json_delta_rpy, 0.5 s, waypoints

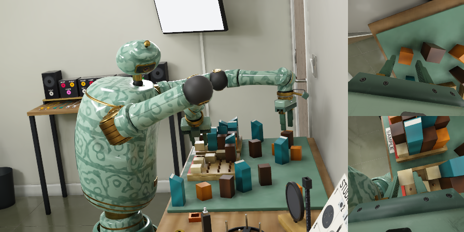R 338 78 103, 0 53 -85, 100 1 0, 37. L 686 319 86, 0 0 -100, -49 -87 0, 54. Base. Camera 608 -1713 638, -19 95 -23, 98 17 -10

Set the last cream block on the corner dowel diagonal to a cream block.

{"right": {"position": {"x": 1.1, "y": -0.9, "z": -5.2}, "rotation": {"roll": 0.1, "pitch": 0.1, "yaw": 0.0}, "grip": 0.25}, "left": {"position": {"x": 0.3, "y": 0.4, "z": -5.7}}, "base": {"forward": 0.0, "left": -0.1, "turn_left": 0.0}}
